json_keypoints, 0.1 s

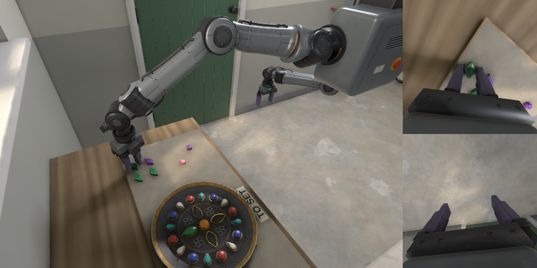R 528 -81 577, 0 0 -100, 0 100 0, 94. L 138 874 810, 0 0 -100, 40 -91 0, 31. Base. Camera -474 922 1410, 68 -36 -64, -47 -88 -1
{"right": {"points": [528.5, -81.1, 697.0, 528.5, -138.2, 577.0, 528.5, -24.2, 577.0]}, "left": {"points": [137.7, 874.0, 930.5, 148.1, 850.6, 810.5, 127.6, 897.0, 810.4]}, "base": [0.0, 0.0, 0.000]}

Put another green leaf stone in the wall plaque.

{"left": {"points": [137.6, 874.0, 930.6, 145.8, 855.8, 810.6, 129.8, 891.8, 810.5]}, "base": [0.1, 0.0, 0.000]}
